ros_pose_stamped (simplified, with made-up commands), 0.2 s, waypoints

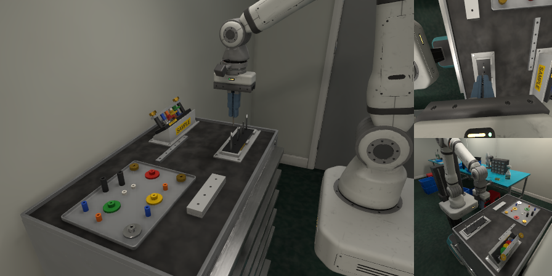R 448 -19 142, 0 1 -100, 100 -3 0, 3. Base. Camera 207 726 457, 36 -81 -46, -92 -40 -2
pose: {position: {x: 0.4483, y: -0.0186, z: 0.1418}, orientation: {x: -0.717, y: -0.697, z: -0.003, w: 0.003}}
gripper: {position: 0.0034}
base: {forward: 0.0000, left: 0.0000, turn_left: 0.000}

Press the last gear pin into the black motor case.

pose: {position: {x: 0.4493, y: -0.0455, z: 0.1186}, orientation: {x: -0.716, y: -0.698, z: 0.000, w: 0.000}}
gripper: {position: 0.0003}
base: {forward: 0.0003, left: 0.0000, turn_left: 0.000}
